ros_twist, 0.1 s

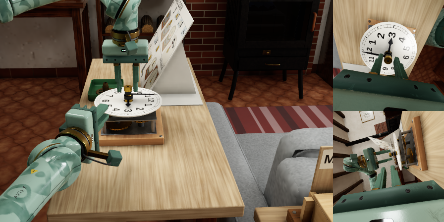R 446 -1 909, 33 94 1, -1 1 -100, 14. L 499 151 907, 1 2 -100, -100 4 -1, 31. Base. Camera 534 -768 1304, 7 89 -46, 100 -7 1

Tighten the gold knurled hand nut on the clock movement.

right_twist: {linear: {x: 0.000, y: 0.000, z: 0.000}, angular: {x: 0.00, y: 0.00, z: 0.00}}
right_gripper: {position: 0.014}
left_twist: {linear: {x: 0.002, y: -0.008, z: 0.000}, angular: {x: -0.09, y: 0.00, z: 2.00}}
left_gripper: {position: 0.031}
cmd_vel: {linear: {x: 0.000, y: 0.000}, angular: {z: 0.00}}
